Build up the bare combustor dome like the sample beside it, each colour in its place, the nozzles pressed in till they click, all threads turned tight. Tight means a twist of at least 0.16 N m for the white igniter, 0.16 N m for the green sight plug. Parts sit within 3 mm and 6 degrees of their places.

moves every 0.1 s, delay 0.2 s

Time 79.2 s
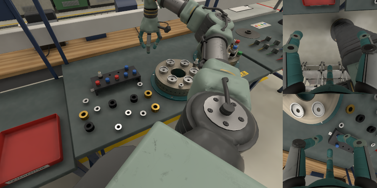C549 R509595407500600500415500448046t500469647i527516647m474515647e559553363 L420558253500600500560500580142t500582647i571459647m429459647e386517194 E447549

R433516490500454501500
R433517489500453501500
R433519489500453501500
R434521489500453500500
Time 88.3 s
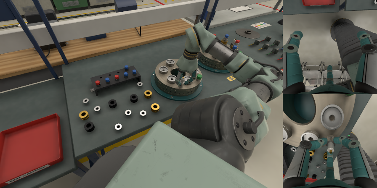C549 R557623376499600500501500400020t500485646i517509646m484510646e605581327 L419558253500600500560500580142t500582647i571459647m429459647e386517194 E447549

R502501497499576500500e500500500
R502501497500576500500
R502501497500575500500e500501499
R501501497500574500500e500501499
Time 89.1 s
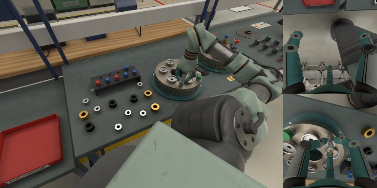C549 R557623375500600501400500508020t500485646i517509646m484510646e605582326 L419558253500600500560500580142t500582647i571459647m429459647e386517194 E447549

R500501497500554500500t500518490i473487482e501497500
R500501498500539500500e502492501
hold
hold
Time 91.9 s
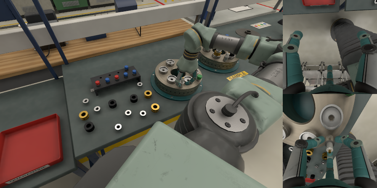C549 R557623375500600500544500410032t500476646i521512646m480512646e609558328 L419558253500600500560500580142t500582647i571459647m429459647e386517194 E447549

R501499498500425500500
R500499499500425500500e499492502
R500498499500425500500
R500498499500424500500
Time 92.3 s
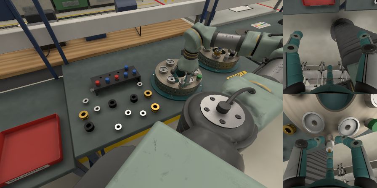C549 R557623375500600499596500474032t500476646i521512646m480512646e608553328 L419558253500600500560500580142t500582647i571459647m429459647e386517194 E447549

R500498498500428500500e498488502
R500499498500448501500
R500499499500471501500
hold
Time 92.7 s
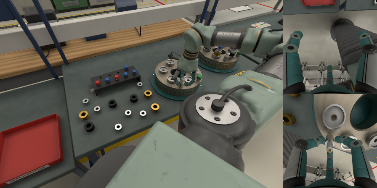C549 R557623375500600500587500550032t500476646i521512646m480512646e608550328 L419558253500600500560500580142t500582647i571459647m429459647e386517194 E447549

R501498499
hold
hold
R500498498501501500500t500504500i496498500m503498500
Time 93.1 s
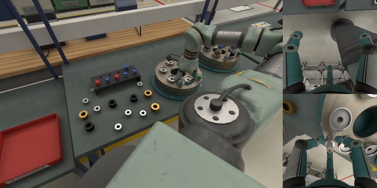C549 R557622375500600499581500558032t500476646i521512646m480512646e608549328 L419557253500600500560500580142t500582647i571459647m429459647e386517194 E447549

R500498498501502500500
R500498498500503500500t500504500
R500498498500504500500t500504500i496498500m503498500
R500498498500507500500t500499500i500501500m503498500
R500498498500514500500m503498501
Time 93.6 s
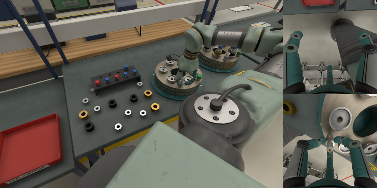C549 R557622375500600500583500556026t500479646i518510647m482510646e608549328 L419557253500600500560500580142t500582647i571459647m429459647e386517194 E447549

R500498498500533500500t500504498i494497497m504498498e500507501
R500499499500553500500t500513495i484491492m513492492
R500499499500568500500t500513495i483490492m514491492e500512501
R500499499500575500500t500514494i481490490m516489490
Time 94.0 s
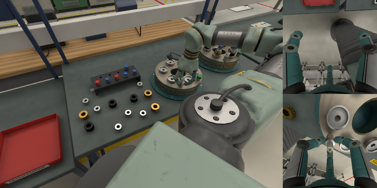C549 R557622375500600500593500537024t500480646i518510646m484510647e608551328 L419558253500600500560500580142t500582647i571459647m429459647e386517194 E447549

R500498498500577500500t500514494i481490490m517489490e501514501
R500498498500578500500t500516492i479488487m519488487
R501498498500578500500t500518491i476487486m522486486e499514500
R501498498500578500500t500520489i474486483m524485483
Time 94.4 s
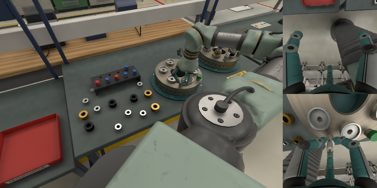C549 R557622375500600500590500456021t500481646i516509646m485510646e609554327 L419557253500600500560500580142t500582647i571459647m429459647e386517194 E447549

R501498498500578500500e498515501
R500498498500578500500m524485484
R500498498500578500500e498516501
R501498498500578500500
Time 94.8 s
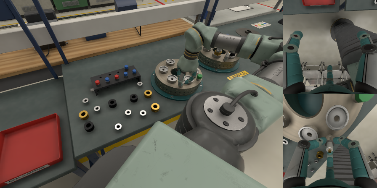C549 R557622374500600500524500403020t500482646i515509646m485509646e609559327 L419557253500600500560500580142t500582647i571459647m429459647e386517194 E447549

R501498498499578500500e497519501
R501498498499578500500
R501498498500578500500
R501498498500578500500e497519500
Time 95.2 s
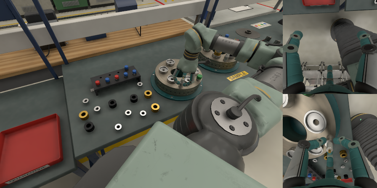C549 R557623374500600500440500420020t500482646i515510646m484509646e609565326 L419558253500600500560500580142t500582647i571459647m429459647e386517194 E447549

R501498498500578500500
R501498498500579500500
R501498498500579500500e494519502
R501498498500576500500
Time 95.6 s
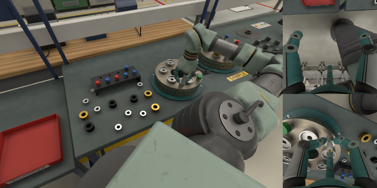C549 R557623374500600500400500495020t500482645i515510646m484510646e608571326 L419558253500600500560500580142t500582647i571459647m429459647e386517194 E447549

R500498498500563500500
R501498498500547500500
R501498498500528500500e496509502
hold
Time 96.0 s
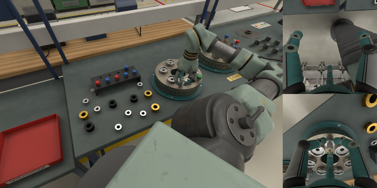C549 R557623375500600500427500568020t500482645i515510646m485510646e607576326 L419558253500600500560500580142t500582647i571459647m429459647e386517194 E447549

hold
hold
hold
R501497498t500515493i481488489m519488489
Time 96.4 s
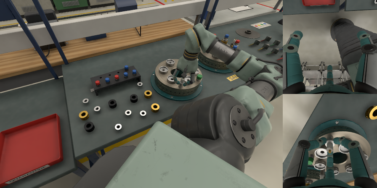C549 R557623375500600500440500580020t500482645i515510646m485510646e606578326 L419558253500600500560500580142t500582647i571459647m429459647e386517194 E447549

Rt500505498i493496497m507496497
Rt500499500i501500500m499500500
R501498498500495500500t500498500i501501500m498501500
R500499498500476500500t500497500i502501500m498501500
R500499498500453500500m498501499
R500499498500435500500i501500499e504481502
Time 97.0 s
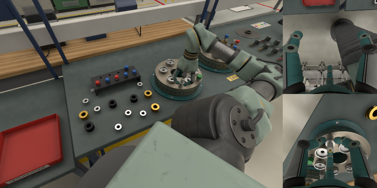C549 R557623375500600500435500576026t500480646i517512647m482512647e606577326 L419558253500600500560500580142t500582647i571459647m429459647e386517194 E447549

R500498498500428500500
R500498498500426500500e503484501
R500498498500425500500
R500498499500424500500
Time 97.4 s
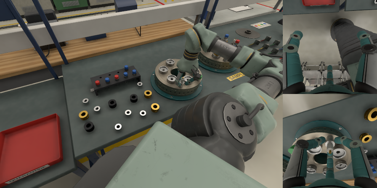C549 R557623374500600500401500511028t500478646i518512646m481512646e608571326 L419558253500600500560500580142t500582647i571459647m429459647e386517194 E447549

R501499499500424500500e501482503
R500498499500424500500i502501501
R500498499500425500500t500499501m499500501e501485502
R500498498500425500500t500498501i503500501
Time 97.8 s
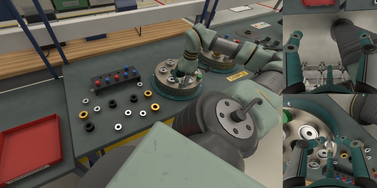C549 R557623374500600500427500432029t500478646i518512646m481512646e609565327 L419558253500600500560500580142t500582647i571459647m429459647e386517194 E447549

R500498498500425501500i502500500e500485502
R500498498500424501500m499500500
R500498499500424500500t500499500e499487503
R500498499501424500500
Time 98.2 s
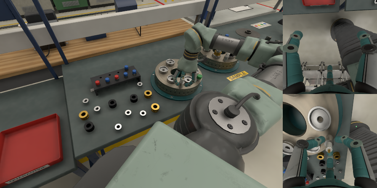C549 R557623374500600499503499400032t500477647i521512647m480512647e609559327 L419558253500600500560500580142t500582647i571459647m429459647e386517194 E447549

R500499499501425500500e499489502
R501499498500425500500
R501498498500425500500e499490502
R501498498500424500500
